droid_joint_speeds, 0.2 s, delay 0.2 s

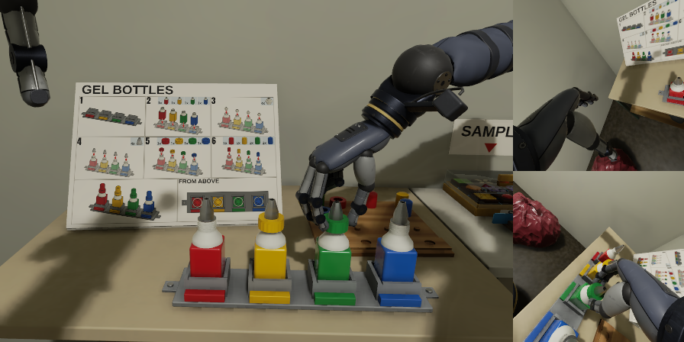R joints 107 58 -112 128 76 -44 27, 445 -132 121, 0 0 -100, 66 75 0, 28, tips 15 26 124, 24 68 125, 7 70 125, -10 42 56, -22 42 51. L joints 100 53 -67 111 76 -97 53, 523 227 323, 0 0 -100, -100 0 0, 96, tips 15 12 123, 21 -106 124, 4 -106 125, -13 -107 122, -28 -104 102. Torso joints 587. Base. Camera 201 323 351, 62 -72 -31, -75 -66 2

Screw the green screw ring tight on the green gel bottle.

[-0.16, -0.45, 0.21, 0.20, -0.55, -1.30, 2.12, 0.86, 0.000, 0.000, 0.000, 0.000, 0.000, 0.000, 0.000, 0.000, 0.000, 0.000, 0.000, 0.000, 0.000, 0.000, 0.000, 0.00, -0.01, 0.00, -0.01, 0.00, 0.00, 0.00, 0.00, 0.000, 0.000, 0.000, 0.000, 0.000, 0.000, 0.000, 0.000, 0.000, 0.000, 0.000, 0.000, 0.000, 0.000, 0.000, 0.000, 0.000, 0.000, 0.00]
